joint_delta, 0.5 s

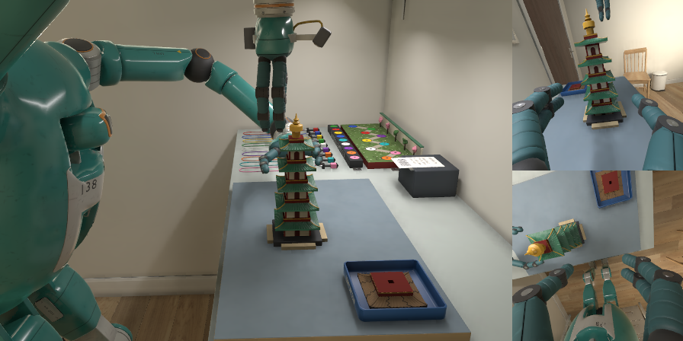R joints 139 57 -103 88 124 -85 155, 502 -127 305, 1 0 -100, -21 -98 -1, 69, tips 0 -44 145, 12 43 147, -12 42 147. L joints 89 59 -102 72 26 65 129, 547 96 139, 0 -100 -4, -98 1 -21, 100, tips 0 59 146, 12 -58 146, -12 -58 147. Torso joints 445. Base. Camera 459 -795 464, 1 93 -36, 100 -2 -3

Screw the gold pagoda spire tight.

R500507500504499497498501t500500500i500500500m500501500 L547572502537484522557501t500500500i500500500m500499500 B500500500
